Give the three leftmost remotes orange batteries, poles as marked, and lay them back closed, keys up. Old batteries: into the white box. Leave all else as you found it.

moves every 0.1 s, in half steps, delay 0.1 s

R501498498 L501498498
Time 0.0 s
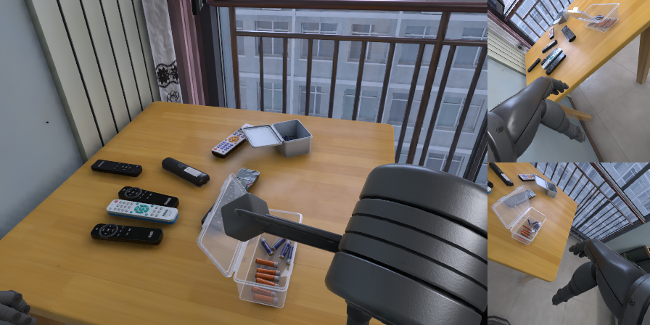C535 R527586307500600500540500592096t515488623i521606624m504606625r487607622l472604602e585557246 L412619314500600500460500409096t515512623i521394624m504394625r487393622l472396602e361622251

Lm500502500
Li498500500m500519499r500511501l500502501
Li496500500m500544485r500542494l502524507
Li495500500m501555462r502563467l506554496
R501498496 Lm502540457r503550448l507561468
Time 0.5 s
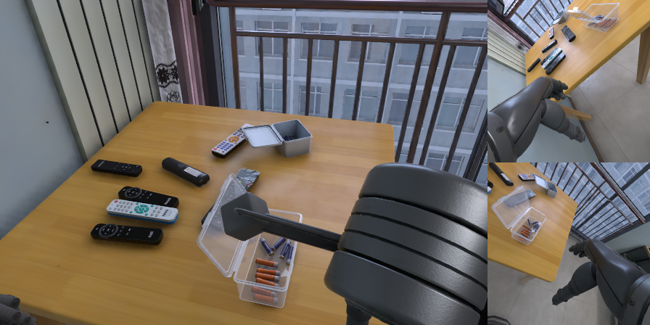C535 R527586308500600500540500592096t515488623i521606624m504606625r487607622l472604602e584557246 L412619314500600500460500409080t515512623i517394624m504440609r488438613l474424609e361622251

Li498500500m502517469l505538455
Lm501504488l501511465
Lm500501494l500500486
Lm500500495r500499495l501500495
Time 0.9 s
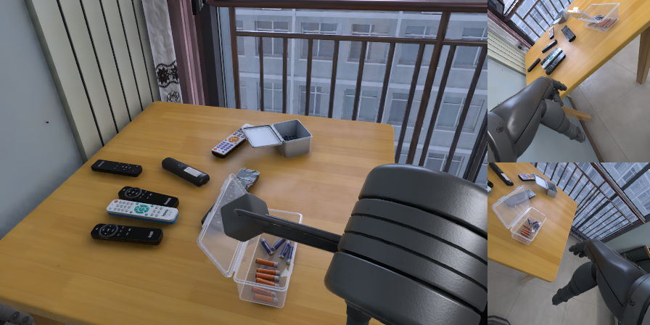C535 R527586307500600500540500592096t515488623i521606624m504606625r487607622l472604602e584557246 L412619314500600500460500409072t515512623i515395624m506456579r490460571l478462564e361622251

Rm500498500 Ll501499497
Ri498500500m500481499r500489501l500498501 Lr500500498l501500498
Ri496500500m500456485r500458494l502476507 Lr500500499l500499499
Ri495500500m502445462r502437467l506446496
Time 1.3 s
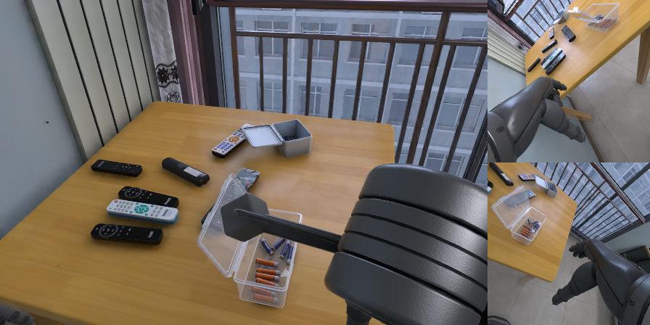C535 R527586307500600500540500592096t515488623i520606624m504593625r487599622l472602603e584557246 L412619314500600500460500409072t515512623i515394624m506456574r490460567l479462560e361622251

Rm502460456r503450448l507439468
Ri498500500l505462455
Rl501489465
Rm500499494l500500486
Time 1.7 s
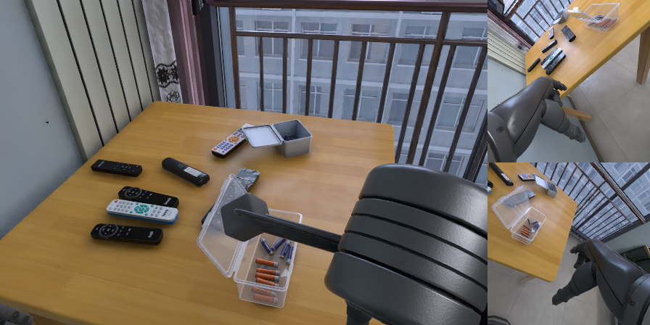C535 R527586307500600500540500592071t515488623i516605624m506543579r490539571l479538566e584557246 L412619314500600500460500409072t515512623i515394624m506456574r490460566l479461560e361622251

Rm500500495r500501495l501500495
R501490496l501501497 L501490496
R500476494502500501500r500500498l501500498e497490503 L500476494502500501500e501496513
R498458491502500499500r500500499l500501499e496476501 L500460494502500499500e502486515
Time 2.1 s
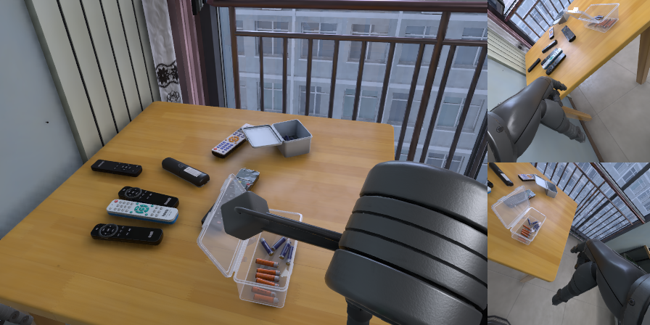C535 R527585307500600500540500592072t515488623i515605624m506544574r490540567l479538561e584557246 L412618314500600500460500409072t515512623i515394624m506456574r490460566l479461560e361621251

R497444489e491460495 L500446494e501466513
R498440491502500499500e489456493 L500440494502500501500e500456515
R501442496e490456491 L501440496e499452512
R502450501e490456491 L502448501e499452504
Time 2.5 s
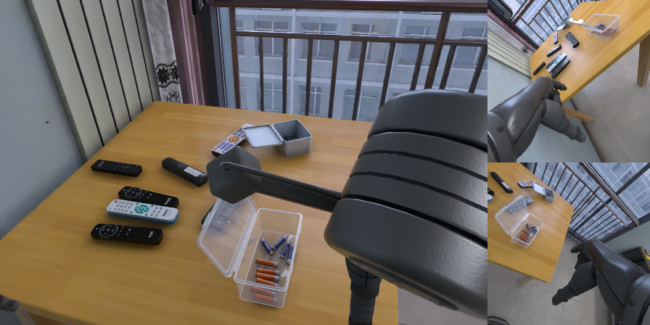C535 R526573306501600502540498592072t515488623i515606624m506543574r490540566l479539560e583549245 L412606313501600502460502409072t515512623i515394624m506456574r490460566l479461560e361616255

R502454501e491456489 L502454501e496450499
R502456499e491458489 L502454499e499454498
R502456499e492460490 L501456498500500500500e499456498
R502458501499500502500e491458489 L502456499e499456498
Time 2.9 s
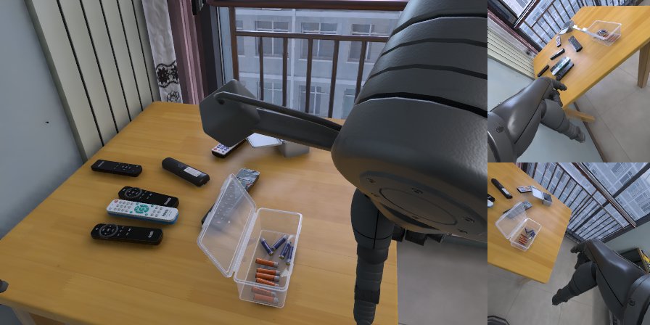C535 R527564306501600502540498592072t515488623i515606624m506543574r490540566l479539560e581540243 L412597313501600501460502409072t515512623i515394624m506456574r490460566l479461560e360606255

R502462501e492462492 L502460499e499458498
R504464501e491464493 L502460499498500499500e500460500
R504468501e493466494 L502466501e502464501
R504478501498500499500e495470496 L502476501499500502500e503474497
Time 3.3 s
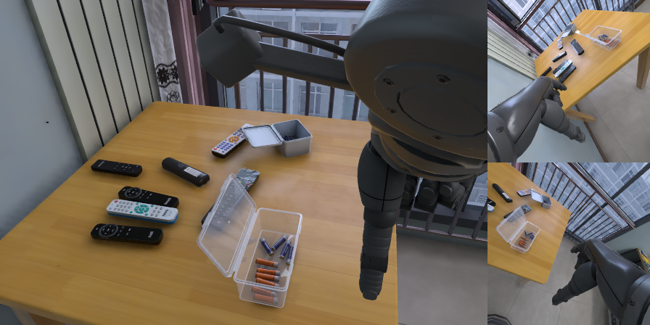C535 R527556307500600501540499592072t515488623i515606624m506543574r490540566l479539560e580532241 L412589314501600500460501409072t515512623i515394624m506456574r490460566l479461560e360597255

R504494501 L502490501499500502500e506492502
hold
hold
hold
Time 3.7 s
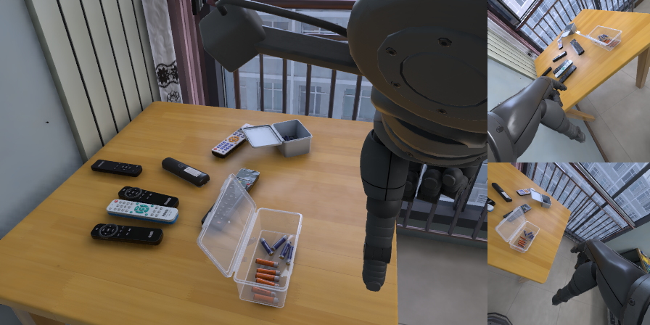C535 R527556307500600500540500592072t515488623i515606624m506543574r490540566l479539560e580529240 L412588314500600500460500409072t515512623i515394624m506456574r490460566l479461560e361594255

hold
hold
R499496496
R497500497499500504500
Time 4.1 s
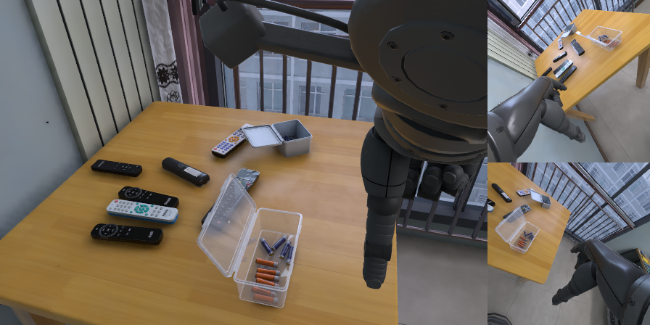C535 R527555307500600500540500592072t515488623i515606624m506543574r490540566l479539560e580529240 L412588314500600500460500409072t515512623i515394624m506456574r490460566l479461560e361594256

R493504496498498508500
R485506494497498512500e504504499
R479510492495496517500e502500499
R472512488494496523500e507502496
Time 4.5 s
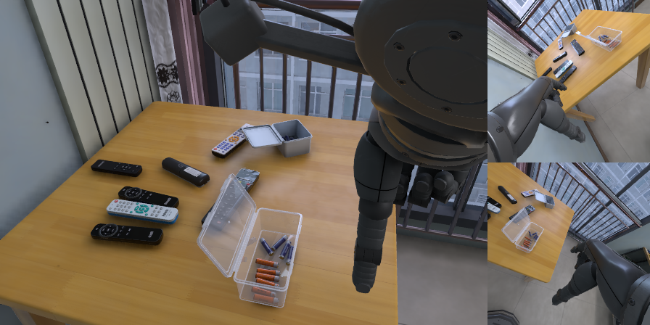C535 R525556307494600498539504592072t515488623i515606624m506543574r490540566l479539560e580530240 L412588314500600500460500409072t515512623i515394624m506456574r490460566l479461560e361594256

R465514484492494529500e511508497
R457514482490496535500e511508497
R451514480487496540500e514510495
R445510474485498546500e514508494
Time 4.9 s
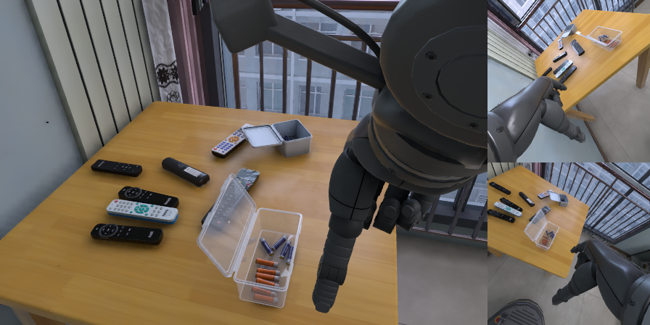C535 R514560303470595490532520592072t515488623i515606624m506543574r490540566l479539560e583531239 L412588314500600500460500409072t515512623i515394624m506456574r490460566l479461560e361594255

R441502471482500551500e517510492
R438494469478502556500e517510492
R437484466475504562500e519514493
R439472467473508567500e521516491
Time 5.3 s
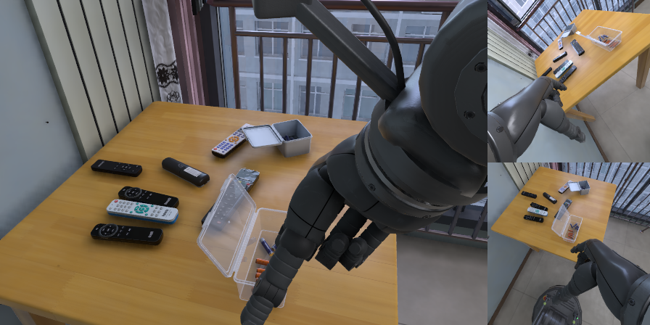C535 R502560298441578479523541588072t515488623i515606624m506543574r490540566l479539560e585533238 L412588314500600500460500409072t515512623i515394624m506456574r490460566l479461560e361594256

R442460470468512572500e524518490
R449446476463516575500e522516489
R457434484458520578500e522516489
R472426495454526579500e522518489
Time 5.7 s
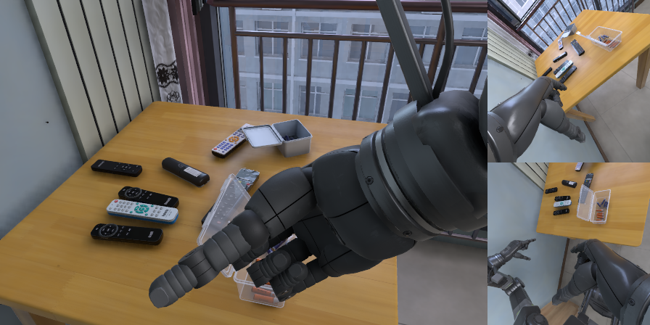C535 R489549292410534473503567574072t515488623i515606624m506543574r490540566l479539560e590536236 L412588314500600500460500409072t515512623i515394624m506456574r490460566l479461560e361594256

R488416507449530581500e524522488
R508418525444534582500e524524488
R528420541439536585500e523522485
R549430555434540581500e523520484
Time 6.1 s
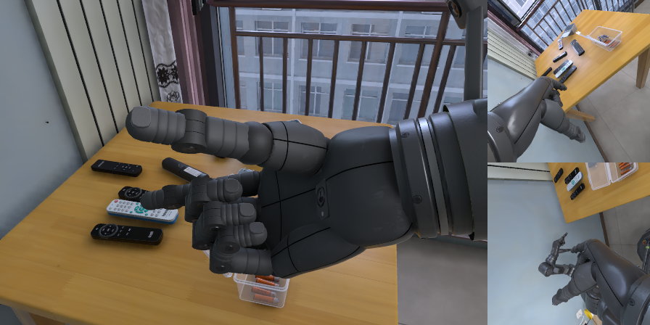C535 R488528298407464499467584544072t515488623i515606624m506543574r490540566l479539560e596541232 L412587314500600500460500409072t515512623i515394624m506456574r490460566l479461560e361593255

R570446569430542580500e524522482 Le498502499
R588462578428546580500e526522482
R608492583425550577500e524520480
R617514580424550573500 Le503504503
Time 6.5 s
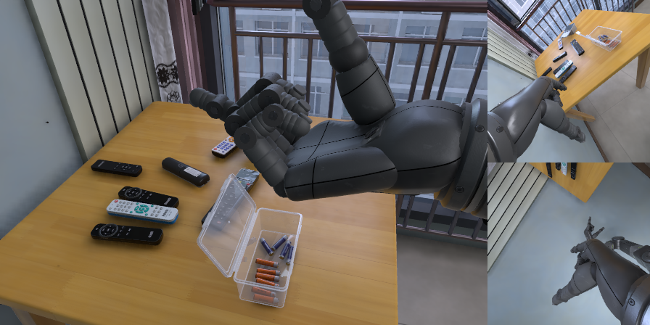C535 R503520314439435545436574521072t515488623i515606624m506543574r490540566l479539560e599544230 L412588314500600500460500409072t515512623i515394624m506456574r490460566l479461560e361593255

R627542574425552571500
R632568563423554568500e521516477
R633590545423556562500e522514473
R627610522420554557500e521508470
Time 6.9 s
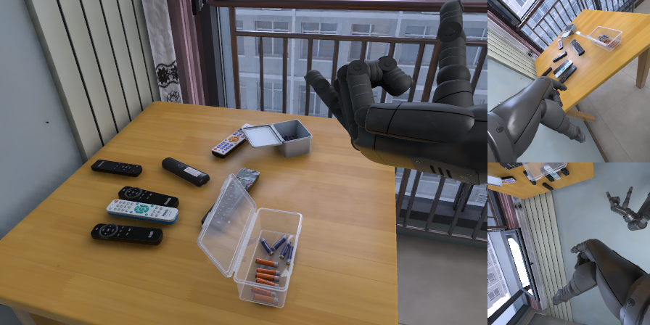C535 R531531331494456590413546517072t515488623i515606624m506543574r490540566l479539560e604547224 L412588314500600500460500409072t515512623i515394624m506456574r490460566l479461560e361594256

R619622497419554554500e518508472
R604626475420552549500e516504473
R590634452421550545500e516508473
R577630432422548541500
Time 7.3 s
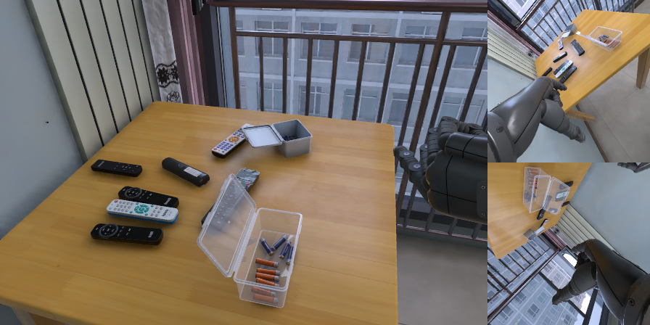C535 R556559330536516592408525531072t515488623i515606624m506543574r490540566l479539560e608549218 L412588314500600500460500409072t515512623i515394624m506456574r490460566l479461560e361594256

R563618416424544535500
R552608400425540531500
R544592394430534528500
R540574393435530524500
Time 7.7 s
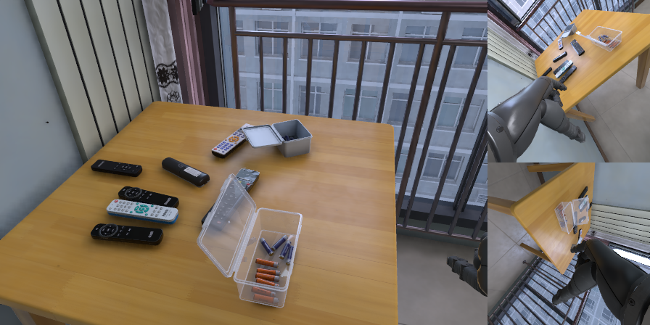C535 R569585311548567556414524545072t515488623i515606624m506543574r490540566l479539560e611550213 L412588314500600500460500409072t515512623i515394624m506456574r490460566l479461560e361594256

R537554396440524521500
R535536404445518518500
R535522412453512518500
R536510421460506518500
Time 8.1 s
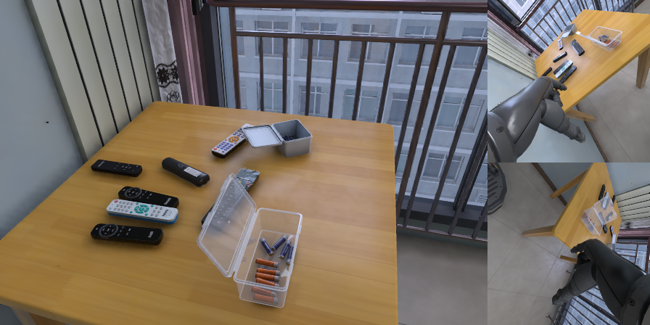C535 R576597289543589517417531547072t515488623i515606624m506543574r490540566l479539560e614553206 L412587314500600500460500409072t515512623i515394624m506456574r490460566l479461560e361594256

R537500431469502516500e510504465
R535496441475500516500e509498467
R530492450481500516500
R528492460486498515500
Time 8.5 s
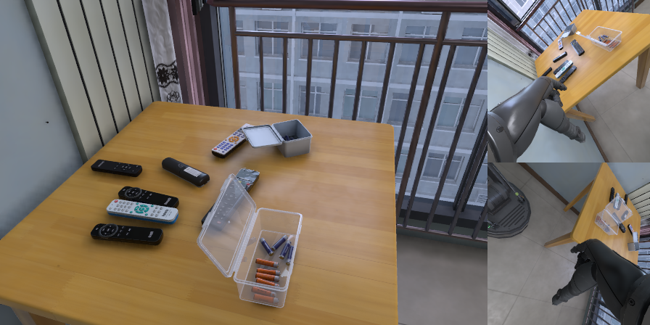C535 R583598274532595496414530542072t515488623i515606624m506543574r490540566l479539560e616554198 L412588314500600500460500409072t515512623i515394624m506456574r490460566l479461560e361594256

R521490470491498512500
R515492477492498508500
R509494484495498505500
R507496491
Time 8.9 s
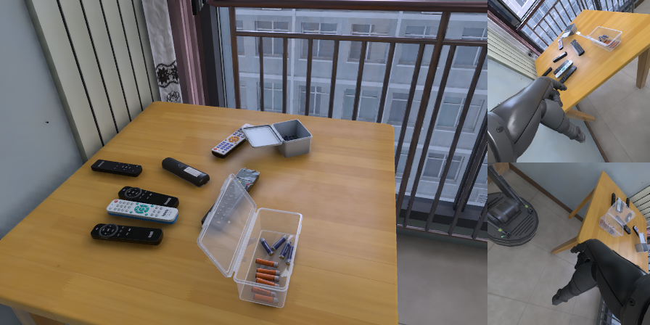C535 R586596268524596490412526539072t515488623i515606624m506543574r490540566l479539560e617556194 L412587314500600500460500409072t515512623i515394624m506456574r490460566l479461560e361594256

R503498497
hold
hold
B500498501
B501493504
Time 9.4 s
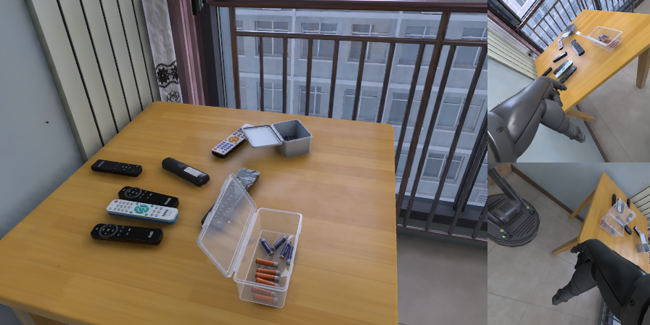C535 R587596268524596490411526538072t515488623i515606624m506543574r490540566l479539560e617556193 L412587314500600500460500409072t515512623i515394624m506456574r490460566l479461560e361594256

B503485509
B505477514
B507468519
B508461523
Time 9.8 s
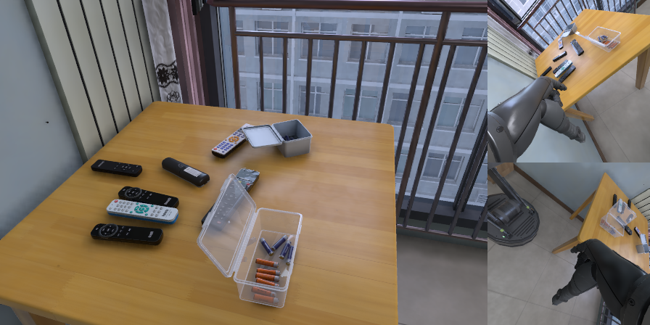C535 R591596269525596490410527536072t515488623i515606624m506543574r490540566l479539560e622556195 L415588310500600500462500407072t515512623i515394624m506456574r490460566l479461560e365594252

B510455527
B511449531
B513443535
R502500499499500502500 B513439537
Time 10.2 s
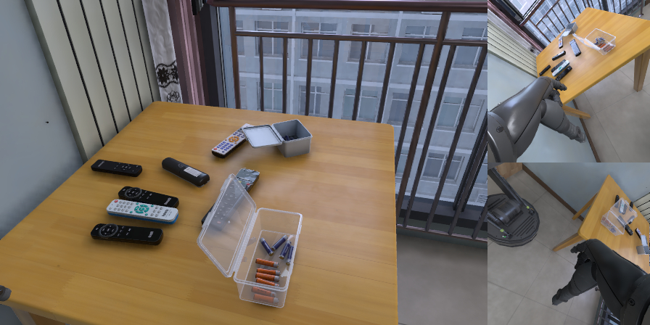C535 R606596275525596493407526527072t515488623i515606624m506543574r490540566l479539560e646556206 L427587299500600500471500404072t515512623i515394624m506456574r490460566l479461560e384594235

B515434540
B515432541
B516429543
B516428543
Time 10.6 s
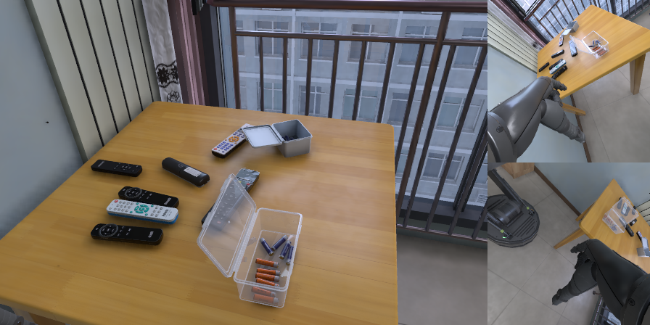C535 R624596285525597496405526516072t515488623i515606624m506543574r490540566l479539560e672556220 L444587287500600500483500401072t515512623i515394624m506456574r490460566l479461560e408594219

B517428544
R504500501 B516430542
B516431542
B515433540
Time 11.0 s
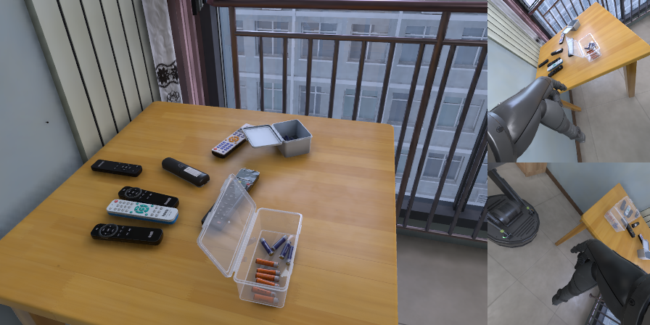C535 R640596296526597498404526505072t515488623i515606624m506543574r490540566l479539560e691556235 L460587278500600500494500400072t515512623i515394624m506456574r490460566l479461560e429594207

B515436539
B513442535
B512447532
B510452529
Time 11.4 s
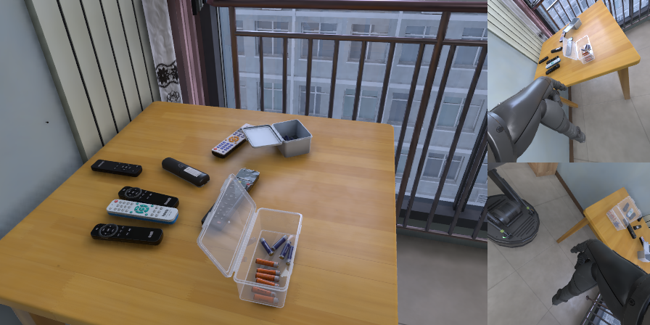C535 R656597310526597501404526493072t515488623i515606624m506543574r490540566l479539560e716556258 L479587270500600500506500400072t515512623i515394624m506456574r490460566l479461560e460594195

B509458526
B507466521
B505474515
B504481511
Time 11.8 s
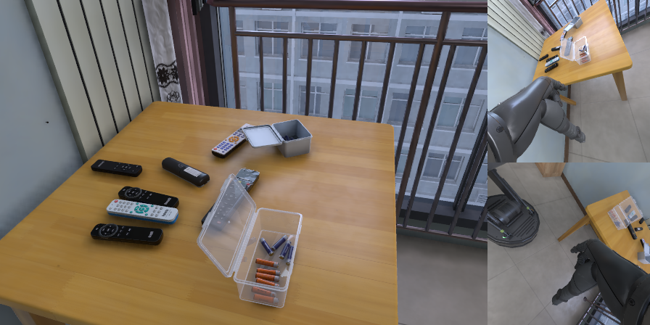C535 R663597318525597503404526487072t515488623i515606624m506543574r490540566l479539560e727556270 L490587267500600500513500401072t515512623i515394624m506456574r490460566l479461560e476594191

B502489507
B502495503
B504498502
B509496504
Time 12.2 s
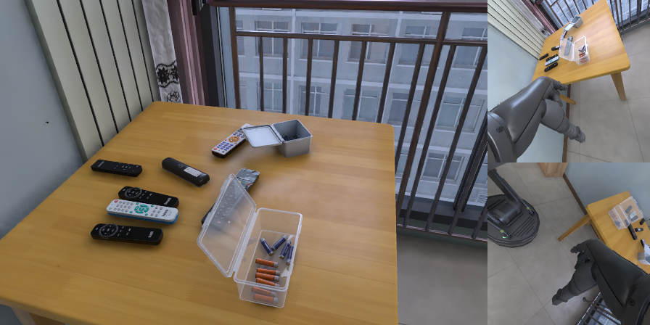C535 R664596319526597504404526486072t515488623i515606624m506543574r490540566l479539560e729556272 L491587267500600500514500401072t515512623i515394624m506456574r490460566l479461560e479594190

B515492508
B522489511
B528486514
B533484516
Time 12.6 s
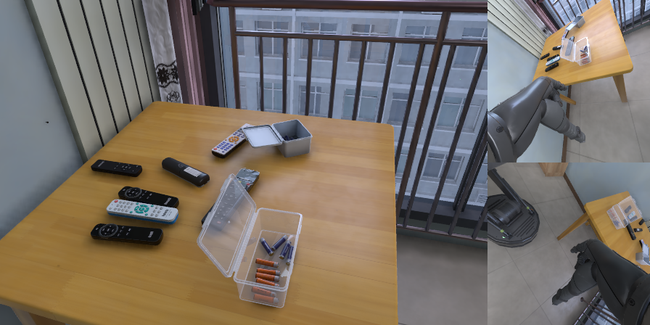C535 R663596330525597505405526483072t515488623i515606624m506543574r490540566l479539560e729556285 L492587272500600500517500401072t515512623i515394624m506456574r490460566l479461560e482594195

B538481519
B542479521
B547477524
B551475526
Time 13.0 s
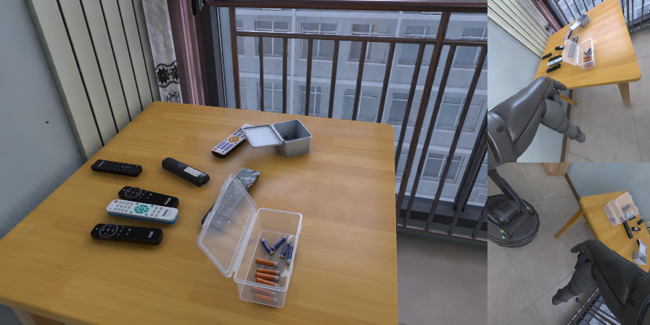C535 R661596348525597506406526478072t515488623i515606624m506543574r490540566l479539560e730556303 L493587281500600500522500402072t515512623i515394624m506456574r490460566l479461560e486594203

B556473528
B559472529
B562471530
B564470532
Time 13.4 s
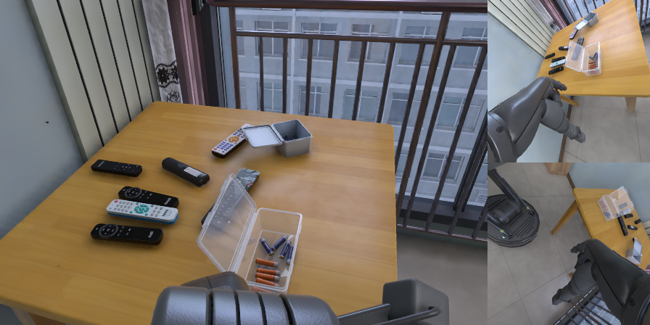C535 R656596377525597508408526470072t515488623i515606624m506543574r490540566l479539560e728556337 L495587296500600500530500405072t515512623i515394624m506456574r490460566l479461560e494594217

B565469533
B567468533
B568468534
B569468534
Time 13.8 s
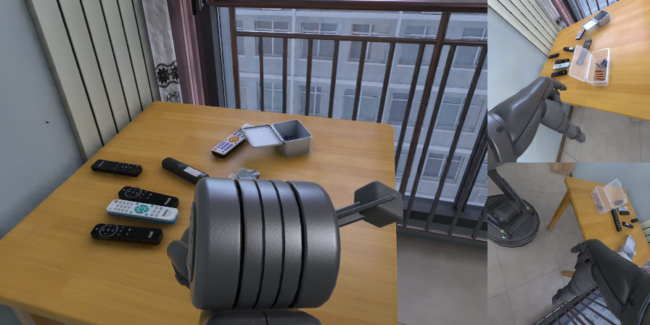C535 R648596410524597510411526462072t515488623i515606624m506543574r490540566l479539560e723556376 L494587314500600500539500408072t515512623i515394624m506456574r490460566l479461560e501594235

B568468534
B567468533
B567468533
B565469532
